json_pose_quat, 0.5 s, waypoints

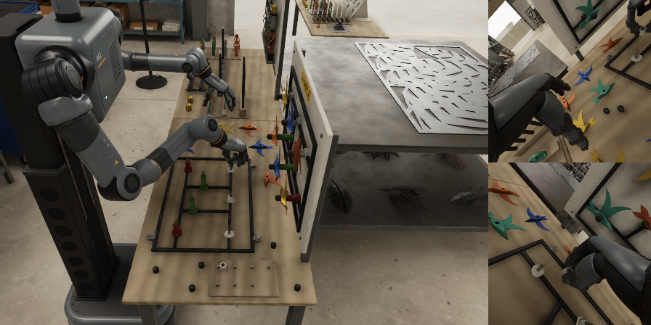R 489 91 87, 5 3 -100, 94 34 5, 9, tips 16 34 124, 25 61 124, 6 59 125, -13 42 56. L 414 402 152, -1 0 -100, -99 16 1, 96, tips 17 13 122, 29 -106 123, 6 -107 125, -18 -107 121. Base. Camera 485 -966 913, 3 79 -62, 100 -1 4
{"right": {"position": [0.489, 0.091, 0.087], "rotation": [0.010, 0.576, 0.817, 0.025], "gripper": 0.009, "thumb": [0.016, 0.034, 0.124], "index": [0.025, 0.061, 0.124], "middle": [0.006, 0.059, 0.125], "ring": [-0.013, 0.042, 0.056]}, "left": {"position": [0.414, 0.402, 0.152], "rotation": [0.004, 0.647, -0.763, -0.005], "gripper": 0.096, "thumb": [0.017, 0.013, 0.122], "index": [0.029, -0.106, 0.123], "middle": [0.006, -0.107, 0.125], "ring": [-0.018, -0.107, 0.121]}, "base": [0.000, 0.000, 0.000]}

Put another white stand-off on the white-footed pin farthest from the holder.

{"right": {"position": [0.478, 0.141, 0.083], "rotation": [0.014, 0.572, 0.820, 0.027], "gripper": 0.000, "thumb": [0.018, 0.047, 0.120], "index": [0.024, 0.054, 0.122], "middle": [0.006, 0.054, 0.122], "ring": [-0.014, 0.043, 0.056]}, "left": {"position": [0.415, 0.401, 0.152]}}
